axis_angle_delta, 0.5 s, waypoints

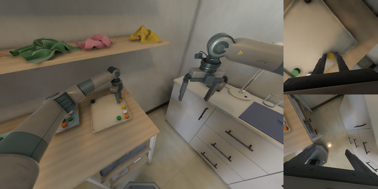R 515 -272 240, 0 0 -100, 0 -100 0, 128. L 726 200 20, 0 0 -100, 99 -16 0, 40. Base. Camera 141 0 585, 76 1 -65, 1 -100 0

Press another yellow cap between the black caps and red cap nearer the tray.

right position: 0.0 0.0 0.0
left position: 0.0 0.0 0.6; rotation: 0.00 -0.03 -1.00 0.3; gripper: 0.0
base: 0.0 0.0 0.0
